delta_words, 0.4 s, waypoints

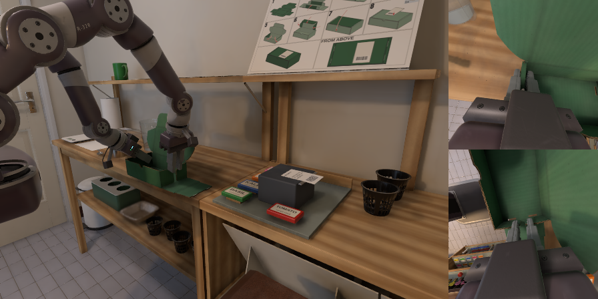R -169 273 789, -17 96 20, 64 -5 77, 18. L -311 289 941, 46 66 60, 75 6 -65, 15. Base. Camera 1134, -1 27 96, 100 3 0

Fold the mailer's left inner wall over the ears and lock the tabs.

R left 2 down 9 near 1 tipnear 1 open 1 L left 1 up 1 away 2 ccw 1 tipleft 1 close 4 B500500500
